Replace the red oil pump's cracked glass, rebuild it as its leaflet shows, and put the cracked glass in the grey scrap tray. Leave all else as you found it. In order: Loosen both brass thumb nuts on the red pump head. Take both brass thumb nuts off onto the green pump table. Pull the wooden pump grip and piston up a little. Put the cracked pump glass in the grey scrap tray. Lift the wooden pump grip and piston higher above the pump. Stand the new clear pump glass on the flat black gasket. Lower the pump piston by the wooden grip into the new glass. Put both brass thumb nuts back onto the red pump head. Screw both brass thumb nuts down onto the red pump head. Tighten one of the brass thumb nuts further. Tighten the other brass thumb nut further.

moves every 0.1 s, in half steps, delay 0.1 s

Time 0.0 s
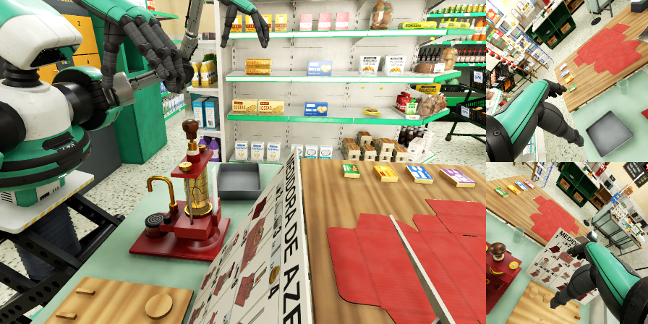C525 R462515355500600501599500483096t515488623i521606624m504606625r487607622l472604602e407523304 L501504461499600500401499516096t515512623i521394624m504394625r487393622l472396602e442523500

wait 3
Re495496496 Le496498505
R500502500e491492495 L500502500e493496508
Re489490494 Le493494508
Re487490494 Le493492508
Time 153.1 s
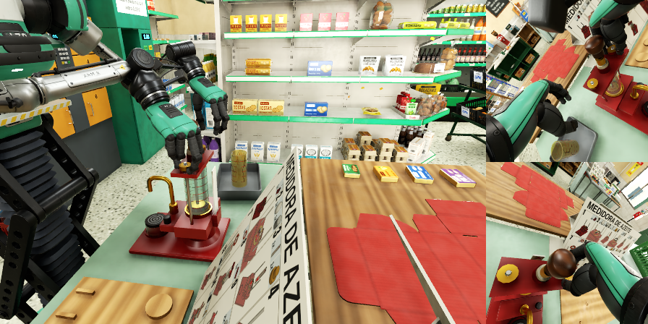C525 R469563383500600500580500440021t506527624i525559625m505566626r490542556l478542551e401517327 L476557431501600500421501561044t515483624i524424626m506424625r490460566l479461560e403532507

Rt507491500i500515500m501510500r500499502l500500503
Rt509490500i499515500r500498506l500499504
Rt506495500i499509500m500504499r500499504l501498506
Rt502500500i499502500m500500499
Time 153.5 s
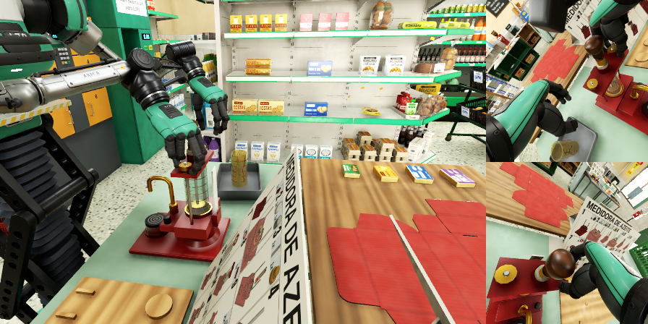C525 R469563382500600500580500439042t514518624i524574625m506575626r490541560l478541554e401517327 L476557431501600500421501561044t515483624i524424626m506424625r490460566l479461560e403532507

Rr500500502l500499502
R500500500500498500500l500500502
R500500500500482500500r500500502
R498500499500462500500r500500502l501500501e487484468
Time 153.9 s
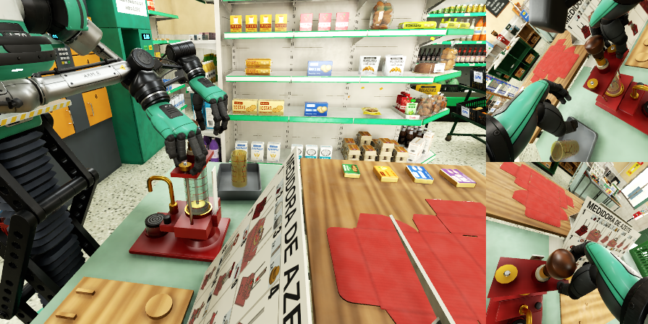C525 R469563382500600500581500441041t515519624i524574625m506574625r490540563l478540558e401517326 L476557431501600500421501561044t515483624i524424626m506424625r490460566l479461560e403532507

R498498499500440500500r500500502
R497498501501424498500r500500502l501499501
R497500501501416498500r500500502
R497500501500418500500
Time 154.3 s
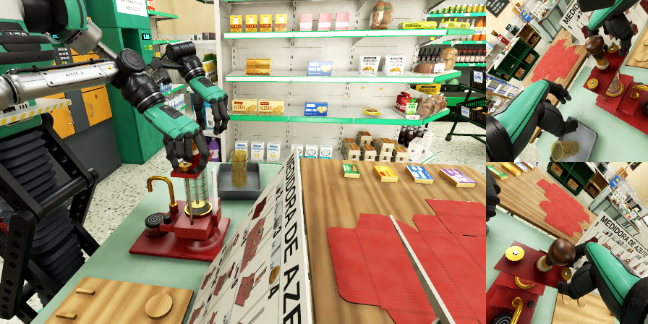C525 R469563383500600500598500482040t515519624i524574625m506574625r490540565l479539560e395512315 L476557431501600500421501561044t515483624i524424626m506424625r490460566l479461560e403532507

R500498500500432500500e479472462
R500498500503450499500t500502500i500498500m500498500
R500498500503472499500t500508500i500493500m500492500
R500500500t500511500i500489500m500489500
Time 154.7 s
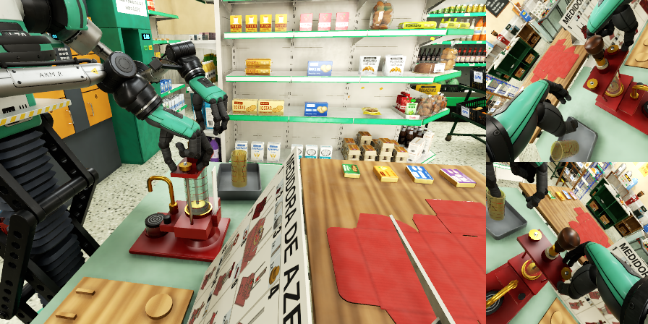C525 R469563382500600500597500525038t515520624i524573625m506573625r490540566l479539560e392508310 L476557431501600500421500561044t515483624i524424626m506424625r490460566l479461560e403532507

Rt500510500i500489500m500489500
Rt500497500i500489500m500490500
Rt502517495i499495498m500495497r500500499l500500498
Rt504536485i498489494m499487492r500500497
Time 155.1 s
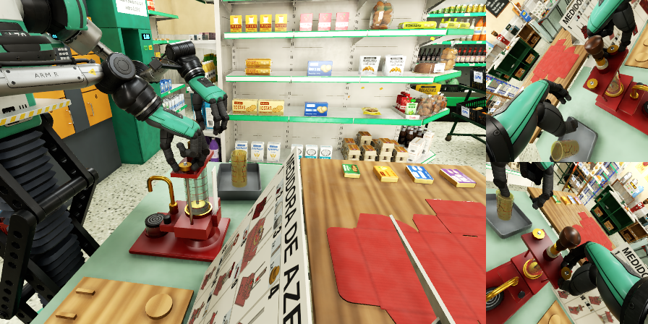C525 R469562383501600500596499527023t515524625i524561626m506562626r490540566l479539560e392508310 L476557431501600500421501561044t515483624i524424626m506424625r490460566l479461560e403532507

Rt507549474i497483491m499482488l501500497
Rt506547475r500500497l501501497
Rt505546475i496480492m499478489r500500497
R504498499500504500500t502543476i496480491m499477488l501501498
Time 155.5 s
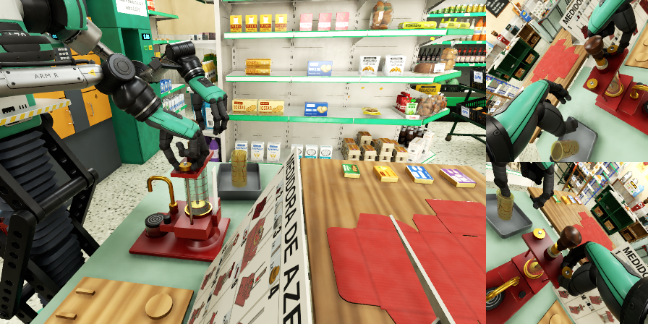C525 R468563383500600500596500527015t519531623i524560624m506563624r490540562l479539556e392508310 L476557431501600500421501561044t515483624i524424626m506424625r490460566l479461560e403532507

R504498499500518500500r500500497l500500498
R502498501500534500500i498479491l500500498
R503498499500548500500
R505498497500556500500t503544475i496483492r500501497l500501498
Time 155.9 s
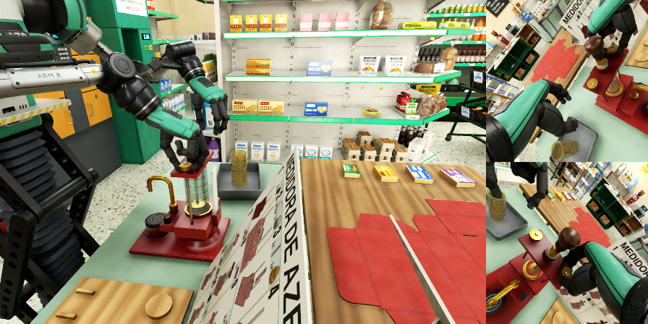C525 R468563383500600500599500511015t516530623i524558623m506563624r490540559l479540554e393511312 L476557431501600500421501561044t515483624i524424626m506424625r490460566l479461560e403532507

R506498496500558500500e523514533
R504498495498558499500
R504498493498560499500t510545475i497485493m498474486r500501499l500501499
R504498493500560500500
